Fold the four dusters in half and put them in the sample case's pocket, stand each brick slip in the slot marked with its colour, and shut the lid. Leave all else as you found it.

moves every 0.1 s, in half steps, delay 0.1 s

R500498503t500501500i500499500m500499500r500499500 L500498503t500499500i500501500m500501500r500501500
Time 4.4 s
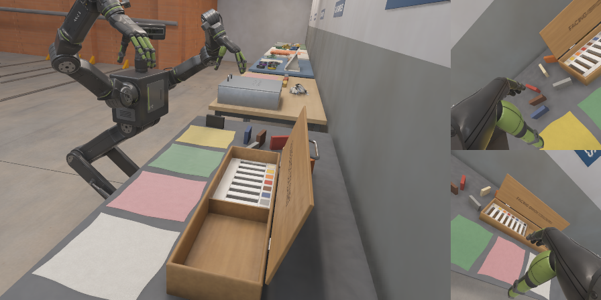C522 R432530505501600500595499468096t515488623i521606624m504606625r487607622l472604602e362535534 L507545597500600500405500531096t515512623i521394624m504394625r487393622l472396602e483540668

R503504510 L498502507
R511512522500498500500i500498501l500499500 L496510511i500502501r500501500l500501500e507502515
R520522538500496500500t500501500m500498500r500498500l500498501 L494518518497500500500t500499500m500502500r500502500l500502501e514502525
R527532553502496499500t500503501i500498501m500496500r500497500l500497501 L491524523497502500500t500497501i500502501m500504500r500504500l500503501e516502537
R532540562502496499500i500498501l500497502 L489530528i500502501m500503500r500503500l500503502e515502542
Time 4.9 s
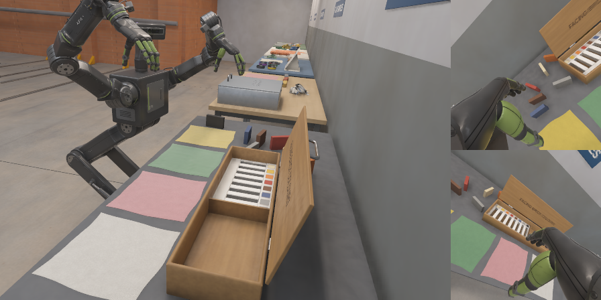C522 R436535512501600501595499470096t515490623i521603625m504604625r488604622l472602603e360538533 L506549600500600499405501532096t515510623i521397625m504396625r488396622l472398603e486540674

R536544567503494500500t500503501m500499500r500499500l500501500 L488532529498502501500t500497501r500501500l500499500e515500545
R537546568503494500500t500505501r500497500l500499501 L485532529t500495501r500502500l500501501e512500548
R537546571502494499500t500511502i500497501m500498500r500496500l500497502 L486534530498502501500t500489502i500503501m500502500r500504500l500503502e509498547
R537546571502494499500t500503501i500499500m500499500r500496500 L486534530498502501500t500497501i500501500m500501500e506498547
R537546571503494500500t500512502i500494502m500495501r500496500l500497502 L486534530497502503500t500488502i500506502m500504501r500504500l500504502e504496547
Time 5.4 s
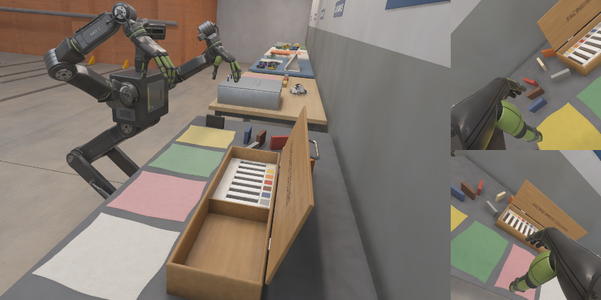C522 R444546529501600502597500475088t515498625i521601626m504602625r488600622l472600605e359541531 L503557607500600498406501533088t515502625i521399626m504399625r488400622l472400605e489540684

R537546571503494500500t500499499i500499499m500495500 L488536529t500501499i500501499m500505500e505502543
R537546571502494499500i500500499r500497500l501497501 L489536530498502501500i500500499r500503500l500502501
R539546570502494499500t500496498i500501498m500496499r500497500 L489536530498502501500t500504498i500499498m500504499r500503500l500502501
R539546570502492499500t500500499i500497499m500496500r500497500l500499501 L488534529t500500499i500503499m500504500r500503500l501502501
R539546570503492497500t500502500i500496500m500496500r500497500l499500500 L488534529498502501500t500498500i500504500m500504500r500503500l501503501
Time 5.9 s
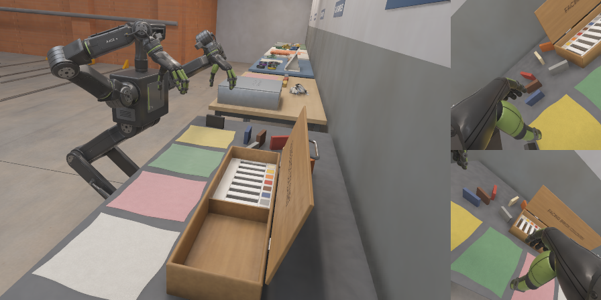C522 R455559547500600503598500480082t515499625i521597625m504595625r488595622l473593608e362539531 L499568614499600496406500534082t515501625i521403625m504405625r488405622l472404607e491542696

R536546569504494499500t500503500i500498500m500499500r500496500l499499500 L486534530497502500500t500497500i500502500m500501500r500504500l500503501
R537546571503494500500t500513501i500494501m500496500 L488536532497502500500t500488501i500506501m500504500
R537546571502494499500t500504500i500495500m500496500r500497500l500498501 L488536532498502501500t500496500i500505500m500504500r500503500l500502501
R539546570502494499500t500502500m500496500r500497500 L489536530m500505500r500503500l500502501
R539546570503494497500i500501500m500499500r500496500l500498501 L488536529498502501500i500499500m500501500r500504500l500503501
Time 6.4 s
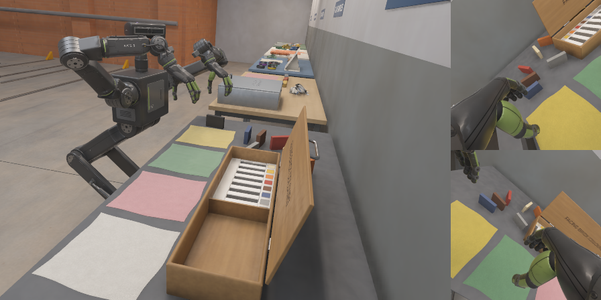C522 R464573566500600505599501486067t515508625i521589626m504590625r488590622l472592608e370531534 L496578622498600495407500536067t516493625i521411626m504410625r488410621l472408608e494548704

R539548570503494497500t500510499i500496500m500497500l500497501 L488536529t500490499i500504500m500503500l500503501
R539548572502494499500t500502500m500496500r500497500l500497501e569478512 L488536532498502501500t500497500m500504500r500503500l500503501e500516534
R539546572502494499500t500502500i500497500m500495500r500497500l500497500e582496498 L488536532498502501500t500497500i500503500r500503500l500503500
R539546570504494499500t500502500i500499500m500499500r500496500l500496500e587506494 L488536529498502501500t500498500i500501500m500501500r500504500l500504500
R535544565504494499500t500511499i500496500m500498500e585510498 L488532526498502501500t500489499i500504500m500502500
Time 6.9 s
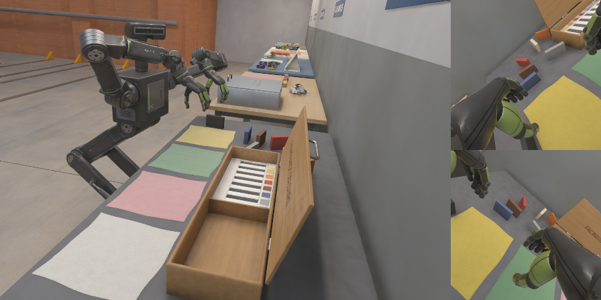C522 R476587586500600507600501492060t515510625i521586626m504585625r488585622l472586609e392524538 L492589631497600493407500538060t515489625i521414626m504415625r488415621l472414609e495555715

R531540558502494499500t500501500i500496500m500497500l500498500e581514499 L490528525t500499500m500503500l500502500
R524530546502496499500t500502500i500498500m500498500e567516498 L490524519t500498500i500502500m500502500r500501500l500501500
R517520532t500495500i500499500m500498500e550518497 L493516514498500501500t500505500i500501500m500502500
R509512519502498499500e529514496 L494508508
R502504509e511508498
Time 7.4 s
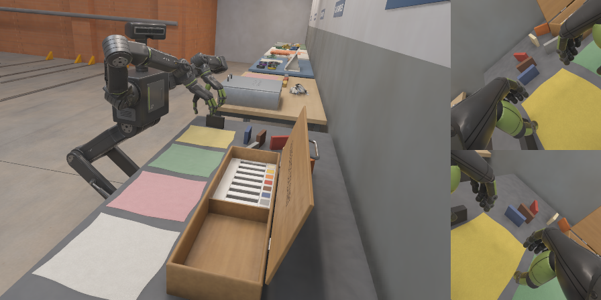C522 R481594597500600508600501495054t515514624i521582626m504582625r488583622l472584609e406527538 L490595635496600492408500538054t515486624i521418626m504417625r488417621l472416609e495558719

hold
L498498501
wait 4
R497496500
L498496501
hold
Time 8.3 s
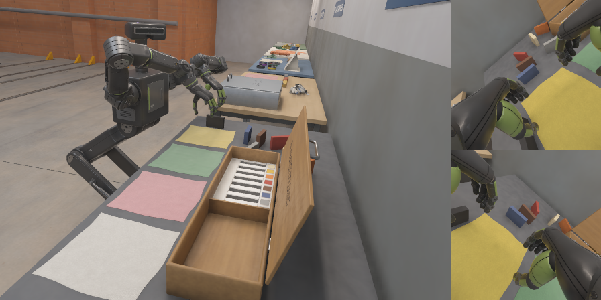C522 R482595597500600509600500496055t515512624i521582626m504582625r488583622l472584609e408528538 L490595635496600492408500538055t515488624i521418626m504418625r488417621l472416609e495558720

hold
hold
R499498498500502500500
R498496491499504498500
R499492480499506498500
R498488470497508497500e476498494
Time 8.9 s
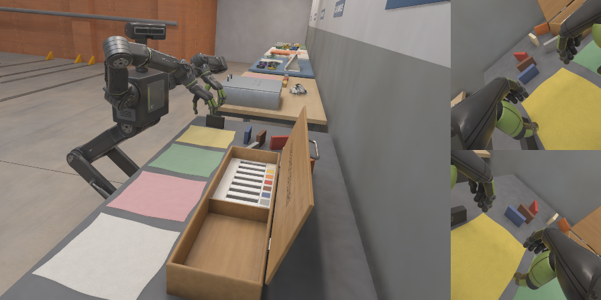C522 R481594596501600508600500494055t515512624i521582626m504582625r488583622l472584609e407528538 L490595635496600492408500538055t515488624i521418626m504418625r488417621l472416609e495558720

R496484461499510496500e469496495
R493482456499514496500e462496493
R491480447499516496500e455498491
R489478438499518496500e450502491
R484476432498520494500e443504489
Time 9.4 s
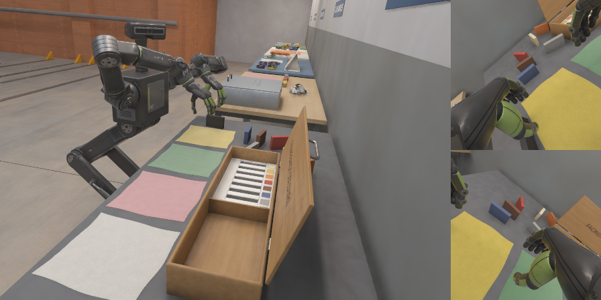C522 R481590584505600507598496482055t515512624i521582626m504582625r488583622l472584609e398528536 L490595635496600492408500538055t515488624i521418626m504418625r488417621l472416609e495558720

R478476429500522494500e437508488
R474476427503522495500e433514486
R470478425505522493500e432520485
R466480429506522492500e432528485
R463486432508522493500e432534485
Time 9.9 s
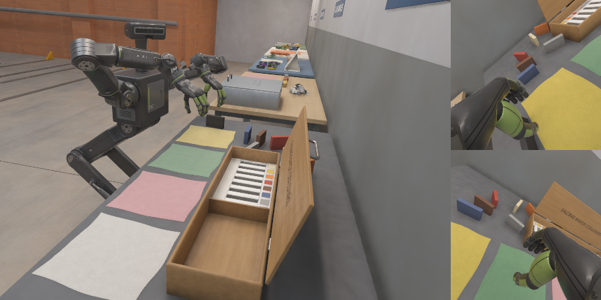C522 R475584564513599509592491463055t515512624i521582626m504582625r488583622l472584609e381531532 L490594635496600492408500538055t515488624i521418626m504418625r488417621l472416609e495558720

R462492438512520495500e434542485 L498500501
R460496445515518495500e439548484
R462502453516516494500e443554483
R466510461517514496500e452562481
R473516465520512496500e465574478
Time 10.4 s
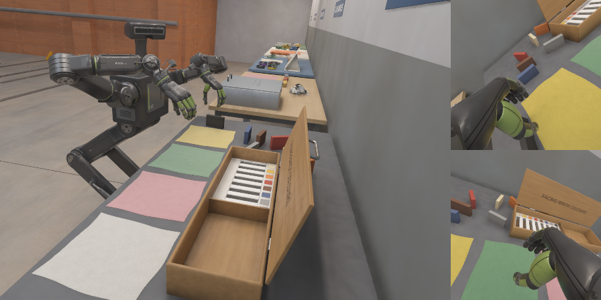C522 R465583550521596519584492447055t515512624i521582626m504582625r488583622l472584609e364544527 L490594635496600492408500538055t515488624i521418626m504418625r488417621l472416609e495558720

R481522472520508496500e476582476
R490528482519506494500e489586475
R500532497519502497500e506584474
R509532511517496498500e520582475
R518532524516492500500e536580474
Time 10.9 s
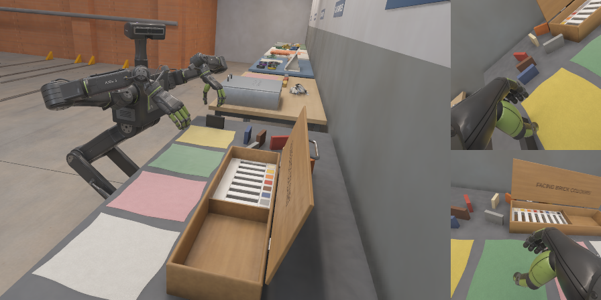C522 R463591546526589538582500443055t515512624i521582626m504582625r488583622l472584609e360570519 L490594635496600492408500538055t515488624i521418626m504418625r488417621l472416609e495558720

R524530537513488500500e550572475
R529526546508484501500e561564479
R533520556504480502500e574556481
R534514563501478502500e579536487
R533510569497478503500e582524490
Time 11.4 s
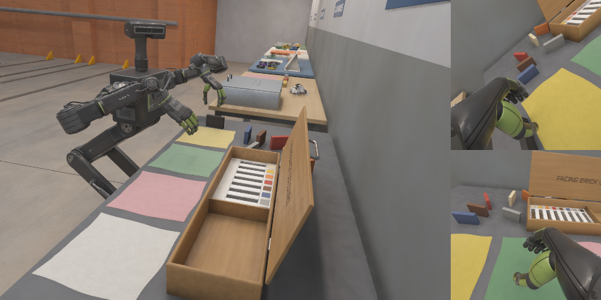C522 R470598559518586547590504457055t515512624i521582626m504582625r488583622l472584609e377586514 L490595635496600492408500538055t515488624i521418626m504418625r488417621l472416609e495558720

R530506569493478504500e581512493
R528502569490478503500e580498497
R523502567487478503500e579488503
R518500564484478503500e577484507
R514498559481480503500e570476508
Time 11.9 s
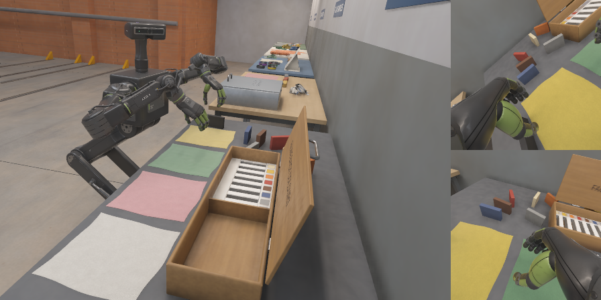C522 R477599576506591540597504476055t515512624i521582626m504582625r488583622l472584609e399586514 L490595635496600492408500538055t515488624i521418626m504418625r488417621l472416609e495558720

R512498553480482501500e563470512 Le500498500
R511498546479484500500e557470514
R507498539479486500500e549468514
R505498533480488499500e543468516
R504498529482490500500e535468512
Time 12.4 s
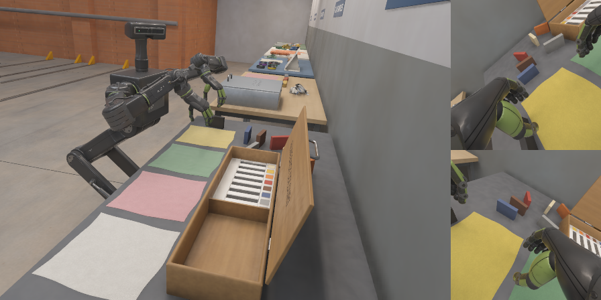C522 R479600587501598522599501489055t515512624i521582626m504582625r488583622l472584609e413578518 L490595635496600492408500538055t515488624i521418626m504418625r488417621l472416609e495558720

R502498524484490500500e530472514
R502496517486492499500e525476513
R500496513487496498500e516476510
R499498508492498499500
R500498506494498500500
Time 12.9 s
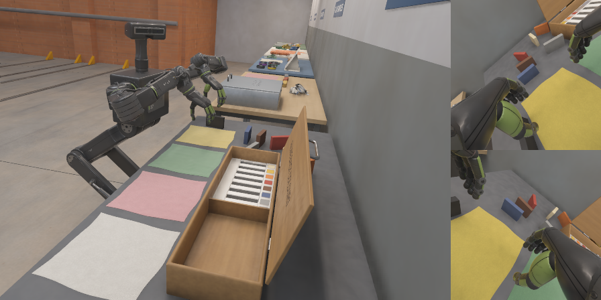C522 R480600590501599510600500495055t515512624i521582626m504582625r488583622l472584609e419572520 L490595635496600492408500538055t515488624i521418626m504418625r488417622l472416609e495558720

hold
hold
R498500501 L498500501
R498508504 L498510501
R498518507 L498522501
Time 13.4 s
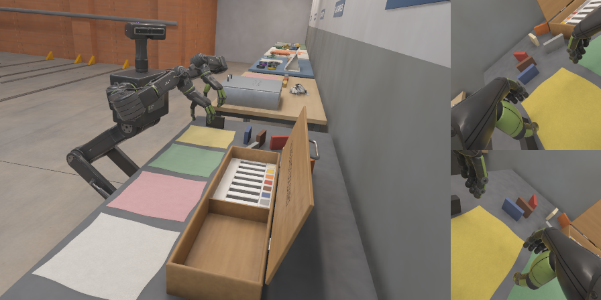C522 R480600591501600509600500495055t515512624i521582626m504582625r488583622l472584609e420571521 L490595635496600492408500538055t515488624i521418626m504418625r488417621l472416609e495558720

R501528510 L498536501
R502536511 L497546500
R500544513 L497552500
R499548514 L497556500
R500548516 L498560501500500497500
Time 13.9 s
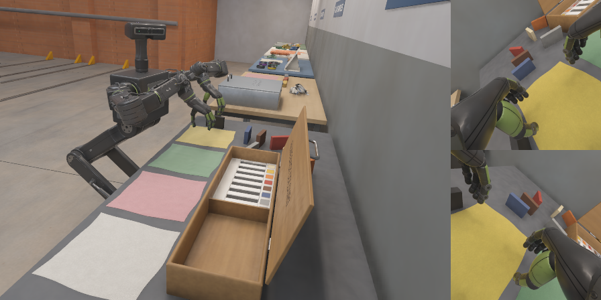C522 R480610593500600509600500496055t515512624i521582626m504582625r488583622l472584609e422575521 L490607635496600492408500538055t515488624i521418626m504418625r488417621l472416609e496564720

R502546514 L498558501
R500542513e511514506 L498552501
R501536510 L497546500
R499528508 L498534501
R498520507 L498522501
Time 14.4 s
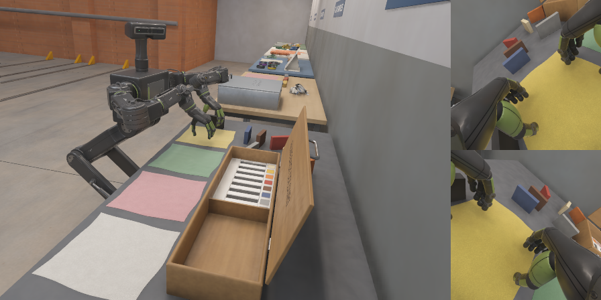C522 R481621596500600509600500496055t515512624i521582626m504582625r488583622l472584609e425580522 L490621635497600492408500538055t515488624i521418626m504418625r488417621l472416609e498572719

R498508504 L498510501
hold
hold
hold
R498502501 L497504500
R498512501497500497500 L497514500500500497500
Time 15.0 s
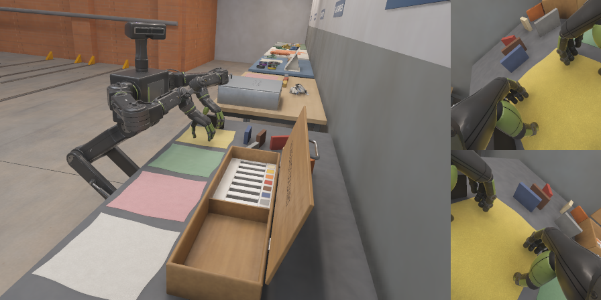C522 R481623597501600509600500496055t515512624i521582626m504582625r488583622l472584609e425582523 L490623635497600492408500538055t515488624i521418626m504418625r488417621l472416609e498574719

R497516500 L498518501
R497512500 L498512501500500497500
R498506501 L498506501
R500504503 L497504500
R498504501 L497504500
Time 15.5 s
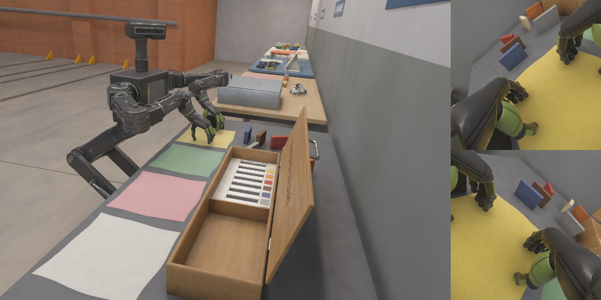C522 R481627597502600508600499496055t515512624i521582626m504582625r488583622l472584609e425584523 L489627635499600492408502538055t515488624i521418626m504418625r488417621l472416609e499577718

R498506501 L498506501
R498506501 L498506501
R498506501 L498506501
L499506498
L499504498
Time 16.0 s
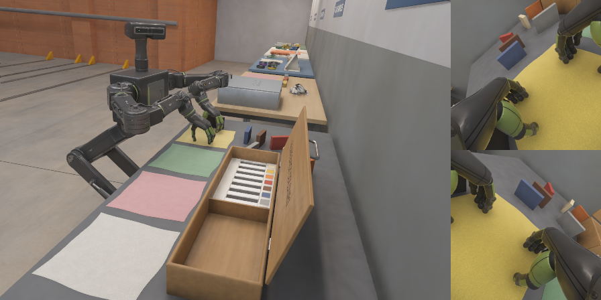C522 R481627597502600508600498496055t515511624i521582626m504582625r488583622l472584609e425584523 L489628635499600492408502538055t515488624i521418626m504418625r488417621l472416609e499578718

L500506500
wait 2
L498504501
Rm499501501
Lt501500501
hold
Rm500501501
R497506500
Rt501501500
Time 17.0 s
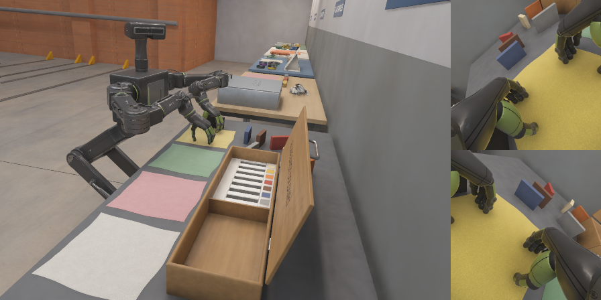C522 R481627597503600508600498496055t515512624i521582626m504582625r488583622l472584609e425584523 L489628635498600492408502538055t515488625i521418626m504418625r488417621l472416609e499578718

hold
Rm500501501
hold
Rt501501501
hold
Lt502501500
Rt501500500 L500506500500500500500
L500504500500500503500
R498506501 L500504500501500504500
R498504501
hold
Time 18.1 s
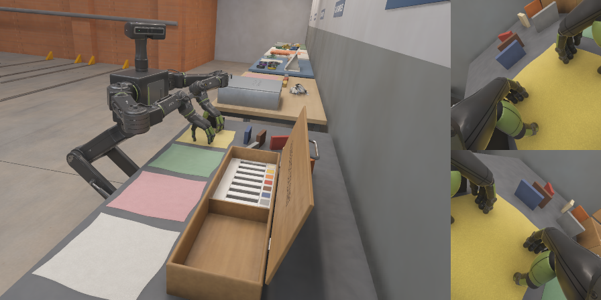C522 R481627597502600508600498496055t515512625i521582626m504582625r488583622l472584609e425584523 L490629635496600492408499538056t515489625i521418626m504418625r488417621l472416609e499578718

hold
R497506500t501503500i500499500m500499500r500494500l500494500 L498504501t501496500i500502500r500506500l500505500
Rt501512498i500494499m500497499 L498506501t501486498i500507499m500503500
Rt501520497i500490499m500494499 Lt502475496i500512499m500506500
Rt501522496i500489499m500492499r500497500l500498500 L498504501500500500500t502473495i500513498m500508499r500503500l500503500
Rt501518497i500490499m500490499r500495500l500496500 Lt501481496i500511498m500510499r500505500l500505500
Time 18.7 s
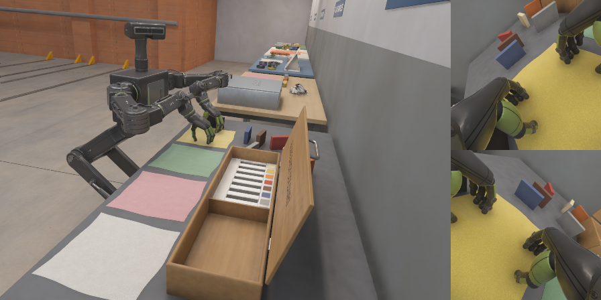C522 R481627597503600508600498496044t516521624i521577625m504582625r488577622l472579609e425585523 L490629635497600492408500538042t516479623i521424625m504419625r488423622l472421609e499578718

Rt500506499i500495499m500490499r500493500l500494500 L494506502t500495499i500506499m500510499r500508500l500508500
R496506501t500498501i500498500m500491500r500493500l500493500 Lt499504502i500501501m500509500r500508500l500508500
Rt499494502m500493500r500494500l500494500 Lt499508503i500498501r500506500
Rt499493502i500501501 Lt499508503i500498501r500504500l500504500
Rt499494502i500502501r500497500l500497500 Lt499506502r500503500l500503500
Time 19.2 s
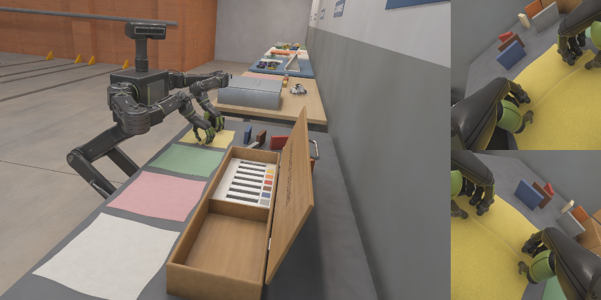C522 R482627597503600508600497496024t516533622i521568624m504575625r488569622l472571609e425585523 L490629634498600492408501538022t516466622i521434624m505424625r488432622l472430609e499578718

Rm500495500r500499500l500499500 Lt500504501i500499501r500501500l500501500
Rt500494501i500503500m500497500r500503500l500503500 Lt500506501i500496501m500504500r500496500l500497500
Rt500491501i500505500m500500501r500508500l500508500 Lt500510501i500494501m499501501r500491500l500492500
R493508501t500490501i500505500m500501500r500509500l501509500 Lt500510501i500493500m499500500r500490500l500490500
Rt500490501 L494506502t499510501
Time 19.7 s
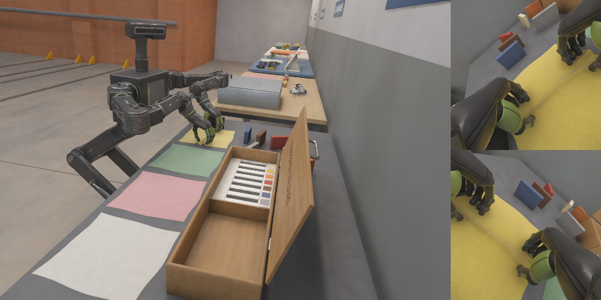C522 R482627597503600508600497496033t515526624i521573625m504575625r488572622l472574610e425585523 L490629634498600492408501538034t515475624i521428626m504424625r488428622l472427609e499578718

Rt500490501 Lt499509501m500501500
R494506502t500488501 Lt500510500
Rt499487501m500500501 Lt500510500
Rt500493501i500498500m500498501r500498500l500498500 Lt500505500i500502500m500503500r500502500l500502500
Rt500501500i500499500m500500501r500495500l500495500 L494504502t500496500m500501500r500505500l500505500
